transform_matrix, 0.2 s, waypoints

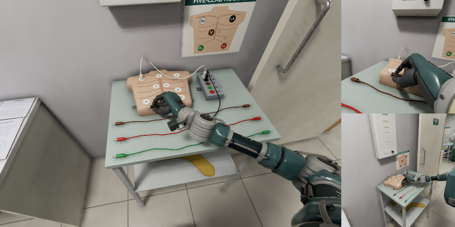R 561 -30 62, 45 62 -64, 82 0 58, 1, tips 17 35 124, 16 58 125, 7 44 66, -10 42 59, -21 41 53. Base. Head -10 50. Camera 128 -17 528, 63 -11 -77, -17 -99 0
matrix: -0.355 0.818 0.453 0.561 0.782 -0.005 0.623 -0.030 0.512 0.576 -0.638 0.062; gripper: 0.001; thumb: 0.017 0.035 0.124; index: 0.016 0.058 0.125; middle: 0.007 0.044 0.066; ring: -0.010 0.042 0.059; little: -0.021 0.041 0.053
base: 0.000 0.000 0.000
head: -0.173 0.872

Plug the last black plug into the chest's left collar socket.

matrix: -0.357 0.821 0.445 0.567 0.780 0.000 0.626 -0.030 0.515 0.570 -0.640 0.056; gripper: 0.000; thumb: 0.017 0.041 0.123; index: 0.017 0.053 0.124
base: 0.000 -0.001 0.000
